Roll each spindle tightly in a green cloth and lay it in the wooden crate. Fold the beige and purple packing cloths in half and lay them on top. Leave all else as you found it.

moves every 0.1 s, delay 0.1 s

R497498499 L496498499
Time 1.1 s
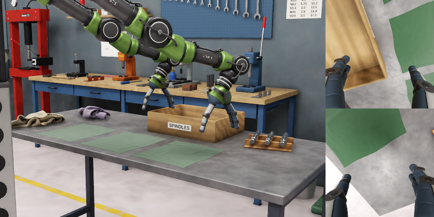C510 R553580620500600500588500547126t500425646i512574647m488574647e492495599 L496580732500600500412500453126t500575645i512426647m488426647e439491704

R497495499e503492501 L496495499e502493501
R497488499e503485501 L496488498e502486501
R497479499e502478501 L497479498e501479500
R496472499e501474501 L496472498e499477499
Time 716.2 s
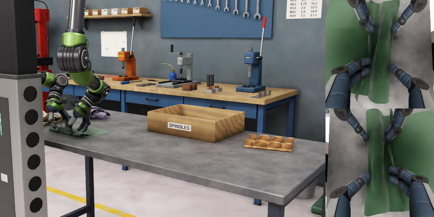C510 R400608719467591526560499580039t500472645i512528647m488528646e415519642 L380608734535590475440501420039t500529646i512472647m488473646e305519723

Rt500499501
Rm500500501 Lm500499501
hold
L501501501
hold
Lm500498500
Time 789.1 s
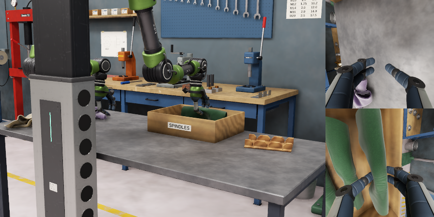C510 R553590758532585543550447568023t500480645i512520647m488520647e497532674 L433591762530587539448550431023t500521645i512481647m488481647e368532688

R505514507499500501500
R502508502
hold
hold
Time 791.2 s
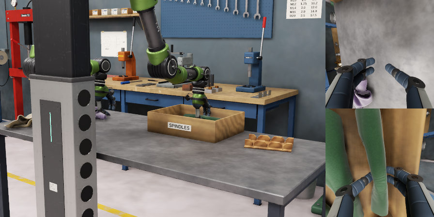C510 R554600760527589537553454571023t500480645i512520647m488520647e501529680 L433591762530587539448550431023t500521645i512481647m488481647e368532688

R497502495490500507500
hold
hold
hold
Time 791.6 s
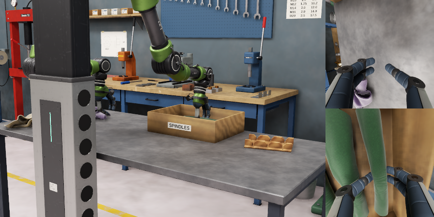C510 R553602758520594526556467576023t500480645i512520647m488520647e505525686 L433591762530587539448550431023t500521645i512481647m488481647e368532688

hold
hold
R499501499496500503500
R499503499492500506500
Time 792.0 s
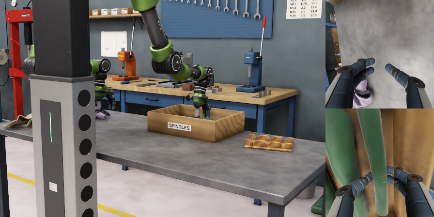C510 R553602758520595526556467576023t500480645i512520647m488520647e505525686 L433591762530587539448550431023t500521645i512481647m488481647e368532688

R499505499489500508500
R498505498489500508500
R498504498491500507500
R498502498493500505500
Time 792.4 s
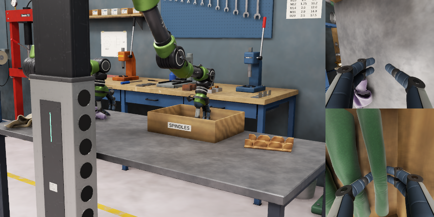C510 R553604758512598517558479579023t500480645i512520647m488520647e510519694 L433591762530587539448550431023t500521645i512481647m488481647e368532688

hold
hold
R499498498
R499498499
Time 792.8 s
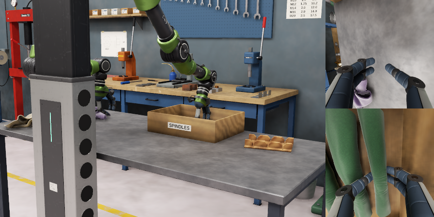C510 R553606757508599511559487580023t500480645i512520647m488520647e514513699 L433591762530587539448550431023t500521645i512481647m488481647e368532688

hold
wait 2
R499499499i500474489m500473488
Rt500524489i500480493m500480492
Rt500508497i500493498m500493497
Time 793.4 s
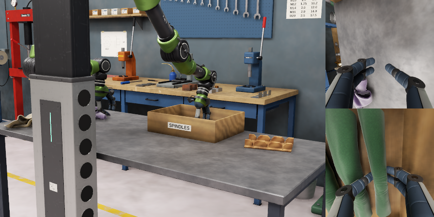C510 R553606757508599510559487580023t500480645i512520647m488520647e514513699 L433591762530587539448550431023t500521645i512481647m488481647e368532688

Rt500495500i500503500m500503499
Rt500494500i500504500m500504499
Rt500494500i500505499m500505499
Ri500503500m500503500
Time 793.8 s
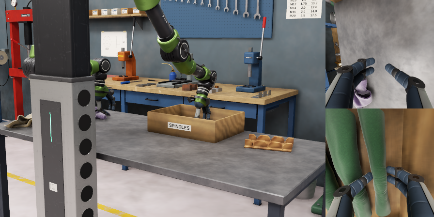C510 R553606757508599511559487580029t500476645i512523647m488523646e514513700 L433591762530587539448550431023t500521645i512481647m488481647e368532688

Rt500497500i500501500
hold
R500499499
hold
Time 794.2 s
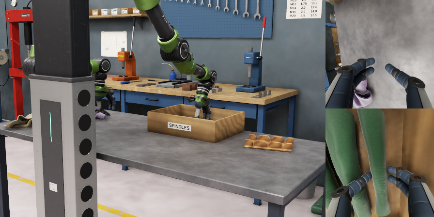C510 R553606757508599510559487580034t500474645i512525647m488525646e514513700 L433591762530587539448550431023t500521645i512481647m488481647e368532688

hold
hold
R499496499502500499500
R499493499504500497500t500500501
R499488498507500495500
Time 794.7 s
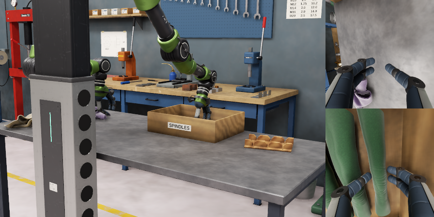C510 R553605757508599511559487580034t500473645i512525647m488525646e514513700 L433591762530587539448550431023t500521645i512481647m488481647e368532688

R498483498509500493500
R497479496511500492500t500501500
R496476495512500491500
R495474493513500490500
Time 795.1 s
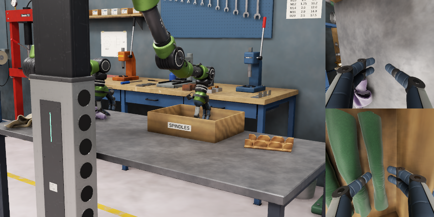C510 R553601757515597519558476578034t500473646i512525647m488525646e508522690 L433591762530587539448550431023t500521645i512481647m488481647e368532688

R493473491514500490500
R491473489513500490500
R488474487513500491500
R485476484510500492500
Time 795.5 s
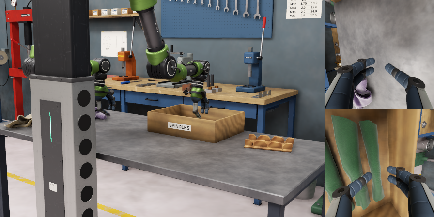C510 R551593755525591533554459573034t500474646i512525647m488525646e499531677 L433591762530587539448550431023t500521645i512481647m488481647e368532688

R481479482509500494500
R479481480507500495500
R478482480507500495500
R479484481506500495500
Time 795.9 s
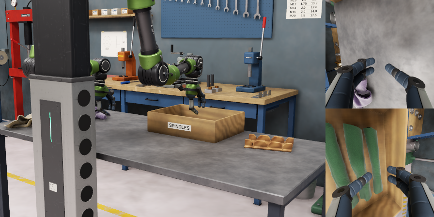C510 R546585750532585543551447568034t500474646i512525647m488525646e491536666 L433591762530587539448550431023t500521645i512481647m488481647e368532688

R480485483505500496500
R484488486504500497500
R488491489504500498500
R493494493
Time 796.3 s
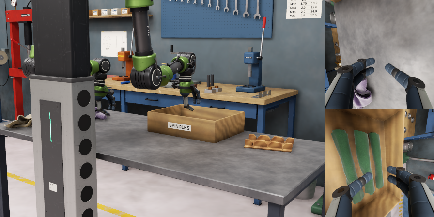C510 R539580745536580548548440565034t500474646i512525647m488525646e484538656 L433591762530587539448550431023t500521645i512481647m488481647e368532688

hold
R498499498
hold
hold
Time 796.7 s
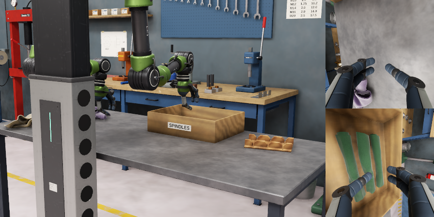C510 R538579743537579550547438563034t500474646i512525647m488525646e483538653 L433591762530587539448550431023t500521645i512481647m488481647e368532688

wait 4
R500497499 L500497499
R500491499e500491500 L500491499e500492500
R499483499e500483500 L500482499e500483500
R499477499e500476500 L500477500e500476500
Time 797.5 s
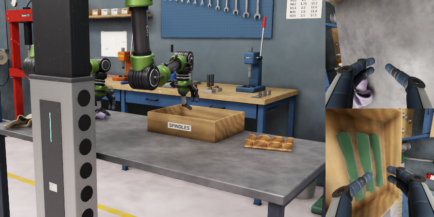C510 R538578743536579549547439563034t500474646i512525647m488525646e483538653 L433589762530587539448550431023t500521645i512481647m488481647e368532688

R499478499e500477500 L499478499e500477500
R499485499e500484500 L499485499e500484500
hold
hold
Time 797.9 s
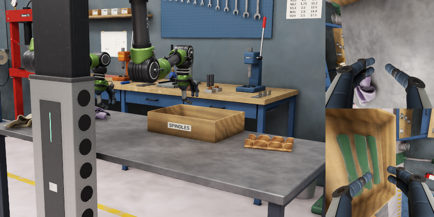C510 R538571743537579550547438563034t500474646i512525647m488525646e483531653 L433583762530587539448550431023t500521645i512481647m488481647e368525688

hold
R496499503t500498500i500502500m500502500 L503497501t500502500i500497500m500497500
R491499507499500500500t500492500i500508500m500508500 L506495503501500499500t500511500i500489500m500489500
R484500514i500508500 L512492505502500499500t500513500i500487500m500487500
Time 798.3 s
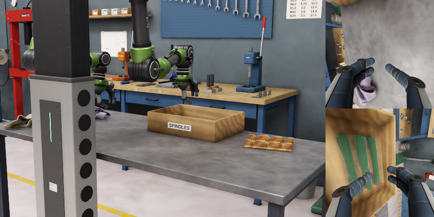C510 R537571744536579549547439563035t500473646i512525647m488526646e482530653 L434582762530587539448550431025t500522645i512480647m488479647e368524688

R478501519498500501500 L516490507503500498500
R473501524 L520487509503500498500
R469501528498500502500 L522485511503500497500
R468501530498500502500 L523484511503500497500
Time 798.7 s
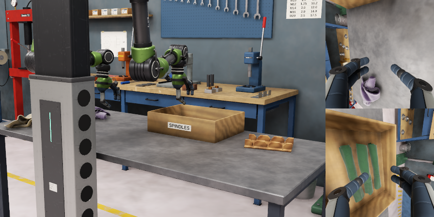C510 R530572750536580548548440564049t500466646i512533647m488533647e483530656 L439579765532585542449553432049t500534645i512468647m488468647e369525691

R467502529498500502500 L524484511504500497500
R469501527498500501500 L523485510
R471501524498500501500 L521486509503500498500
R477501520 L517489507503499498500
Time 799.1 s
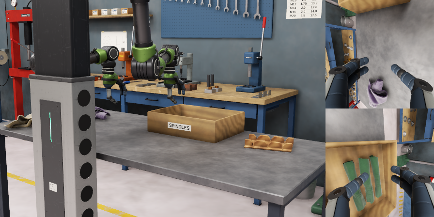C510 R520572760535582546549442566049t500466646i512533647m488533647e484529663 L447574769534583545450556434049t500534645i512468647m488467647e373527697

R482501515499500501500 L513491505
R489500509
R494499504500500501500
hold
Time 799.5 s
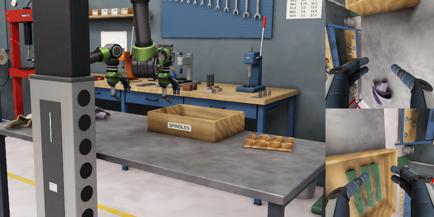C510 R514573765534583544549444566049t500466646i512533647m488533647e484528668 L451572771535581547452559435049t500534645i512467647m488467647e375528700

L500499499
hold
hold
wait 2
B500505500
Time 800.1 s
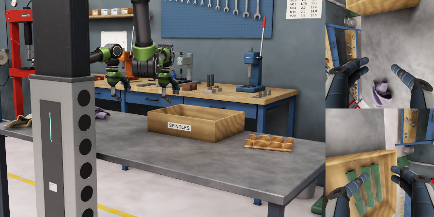C510 R514573765534583545550444566049t500466646i512533647m488533647e484528669 L451571771535581547452559435049t500534645i512467647m488467647e376528700

B500515500
B499528500
B499538500
B499547501
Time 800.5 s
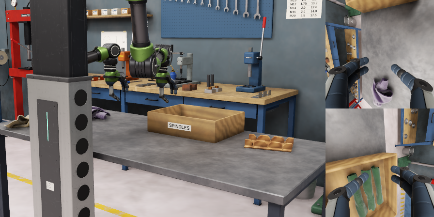C510 R510573768533583545550444566049t500466646i512533647m488533647e479528672 L447571774534581547451559435049t500534645i512467647m488467647e371528703

B499555501
B499561501
B499564500
B499564501
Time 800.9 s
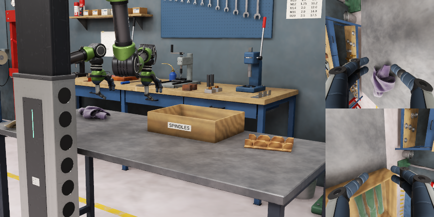C510 R489573783534583545549444566049t500466646i512533647m488533647e462528685 L427571789535581547452559435049t500534645i512467647m488467647e354528716

B499563501
B499560501
B499555500
B499548500
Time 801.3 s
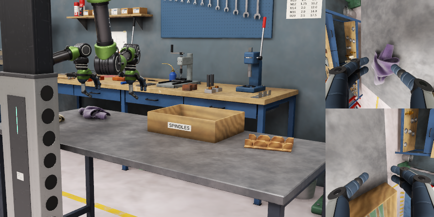C510 R471573797534583545549444567049t500466646i512533647m488533647e441528700 L408571802535581547452559435049t500534645i512467647m488467647e333528731

B499539500
B499529501
B499517501
hold
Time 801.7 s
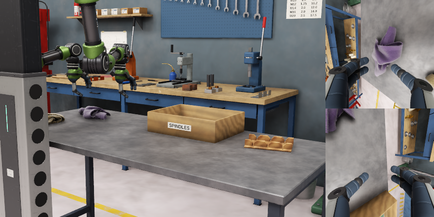C510 R456573808534583545549444567049t500466646i512533647m488533647e427528710 L393572813535581547452559435049t500534645i512467647m488467647e319528741

B500501500
hold
B500502499
B500504500
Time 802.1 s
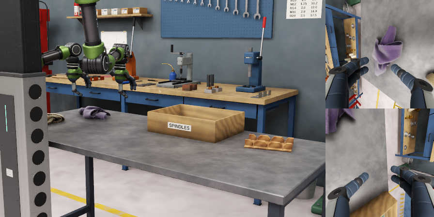C510 R456573807534583545549444566049t500466646i512533647m488533647e426528711 L394571812534581547452559435049t500534645i512467647m488467647e317528742

B500506500
B500506500
B500507500
B500507500
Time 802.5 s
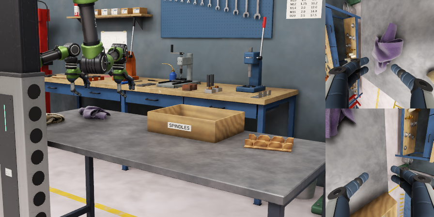C510 R454573809534583545549444567049t500466646i512533647m488533647e424528712 L391572814535581547452559435049t500534645i512467647m488467647e316528743

B500508500
B500508500
B500509500
B500510500
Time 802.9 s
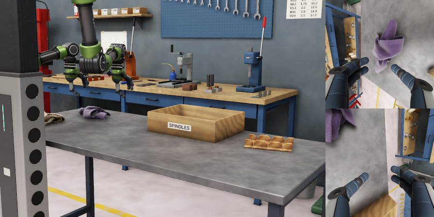C510 R452573811534583545549444567049t500466646i512533647m488533647e422528714 L389571816535581547452559435049t500534645i512467647m488467647e314528745

B500511500
B499511500
B499511500
B500511500
